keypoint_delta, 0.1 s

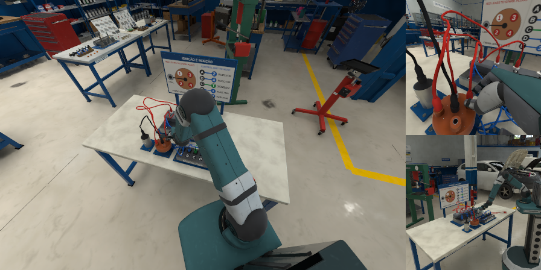R -227 714 592, -60 79 9, 11 -3 99, 1, tips 17 37 124, 16 60 126, 7 45 63. Base. Head -19 49. Camera 1622, 0 76 65, 100 0 0

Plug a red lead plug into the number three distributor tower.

R500500500500500504499500496t500499500i500501500m500500501 B500500500
